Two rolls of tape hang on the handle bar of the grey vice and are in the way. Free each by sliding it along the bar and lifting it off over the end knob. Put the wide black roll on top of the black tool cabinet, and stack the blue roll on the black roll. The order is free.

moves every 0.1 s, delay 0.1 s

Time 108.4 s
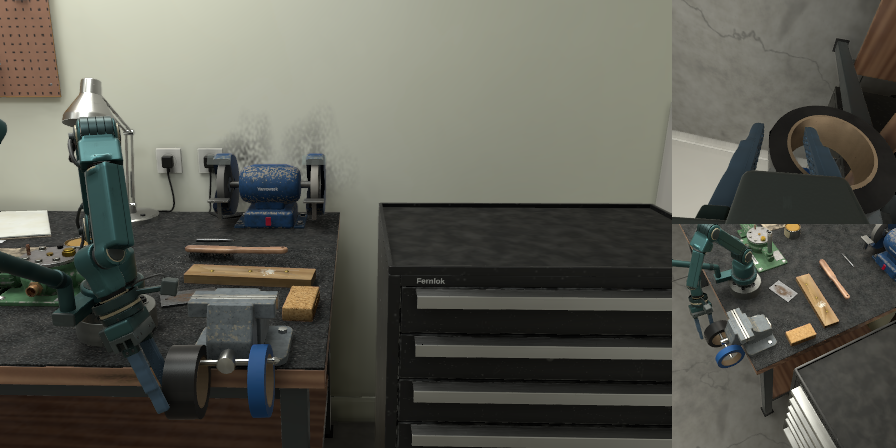C516 R434627444540591487501514599039

hold
hold
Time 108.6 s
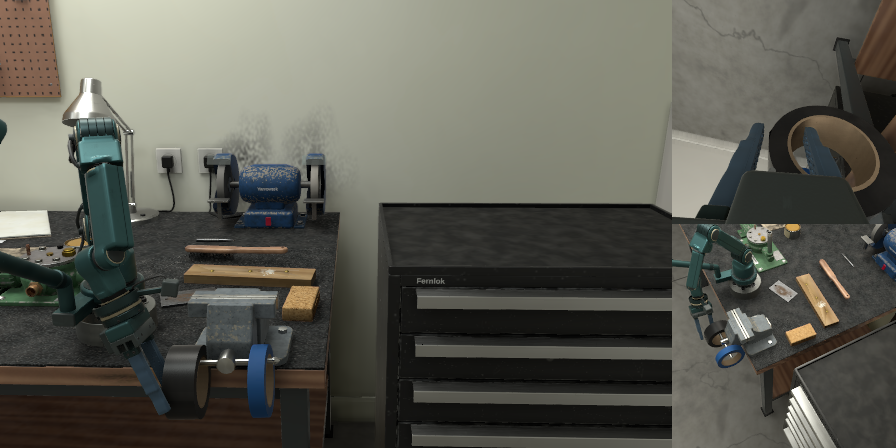C516 R434627444540591487500514599039

R500500500500500500461
hold
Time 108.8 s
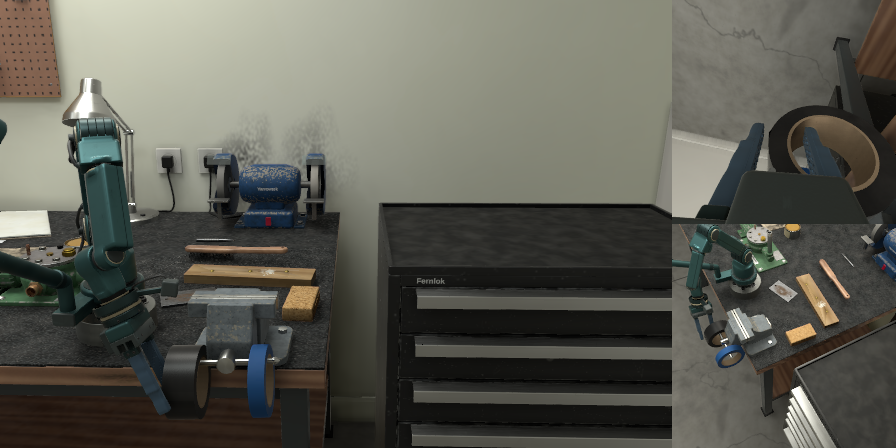C516 R434627444540591487500514599039

hold
hold
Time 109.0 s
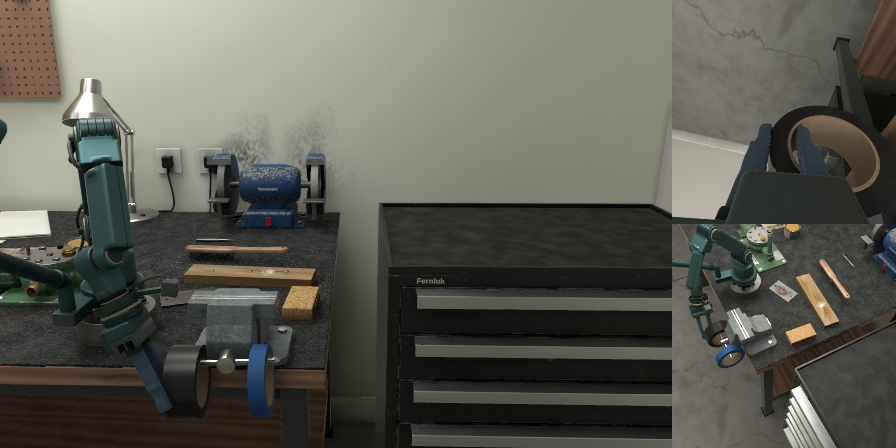C516 R434627444541590487501514599024

hold
hold
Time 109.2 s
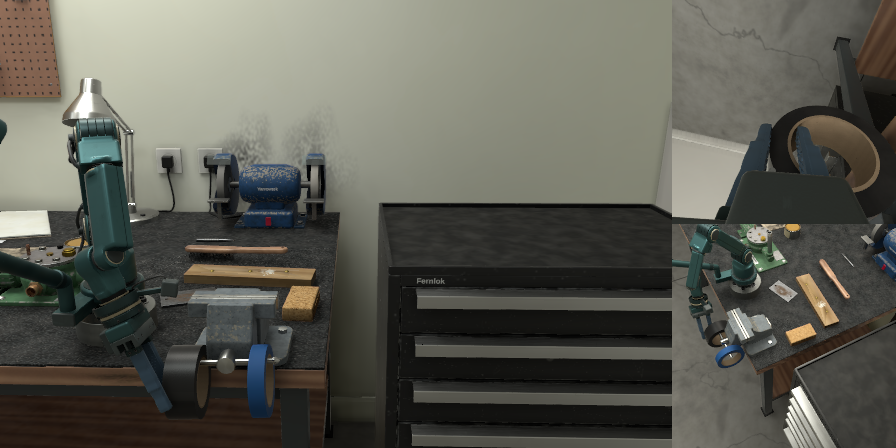C516 R434627444541590487501514599024

R494494499500500502500
R488489498500500504500
R478485498500500508500
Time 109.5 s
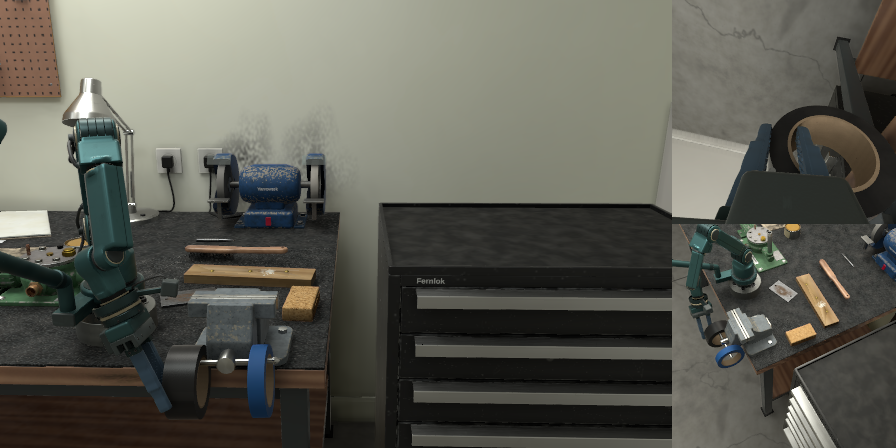C516 R433626444540591487500514599024

R471483499501500512500
R469476502501500514500
